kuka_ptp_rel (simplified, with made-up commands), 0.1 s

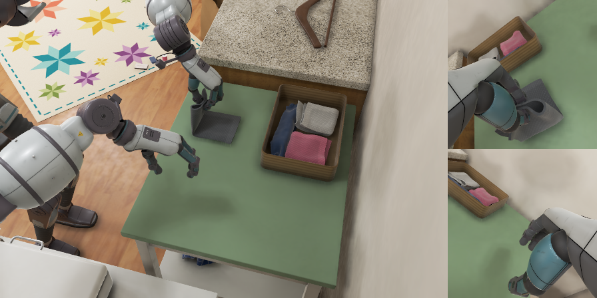R joints 99 61 -71 126 43 -70 60, 707 -197 177, 17 3 -98, 98 13 17, 70, tips 21 13 153, 30 103 155, 5 103 155. L joints 107 50 -84 118 53 -78 69, 696 130 106, -10 0 -99, -99 4 10, 1, tips 22 -46 153, 31 -68 154, 6 -68 153. Torso joints 408. Camera 1004 -855 1079, -16 63 -76, 97 23 -1

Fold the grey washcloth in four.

R: GRIP(70.1)
L: PTP_REL {A1 0.05, A2 -1.04, A3 0.14, A4 -2.34, A5 1.72, A6 -0.13, A7 -1.58}
L: GRIP(0.0)
